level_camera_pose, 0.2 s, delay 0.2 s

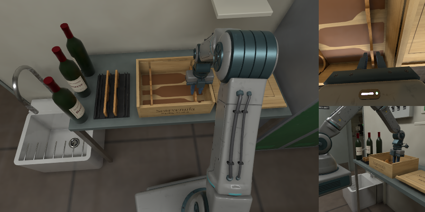R 163 754 482, 1 100 -10, 100 0 7, 26. Base. Camera 824, -1 88 47, 100 1 0
R541688370501600490600500507026 B500500500

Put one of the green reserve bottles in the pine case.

R530670370491599486600508497039
